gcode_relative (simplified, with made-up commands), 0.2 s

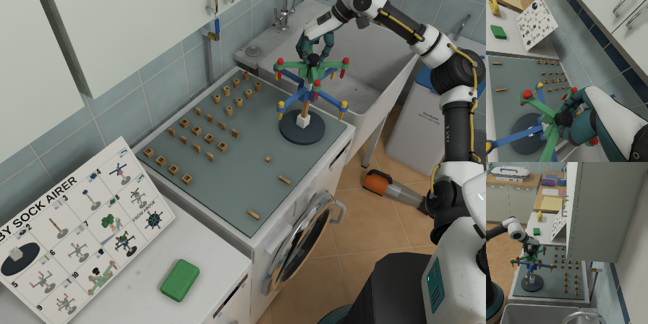R 384 -614 1162, 0 1 -100, 99 17 0, 26, tips 14 26 124, 24 67 126, 6 68 125, -9 40 61, -21 39 55. Base. Camera 463 367 1901, 8 -61 -79, -99 -13 0

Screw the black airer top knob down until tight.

G91 G1 X0.1 Y-0.3 Z0.5 A-0.1 B0.0 C-11.8 S11.0
M100 (index) -0.6 -1.5 -0.7
M100 (ring) -0.9 -0.2 -2.6
M100 (little) 0.0 0.1 -1.3
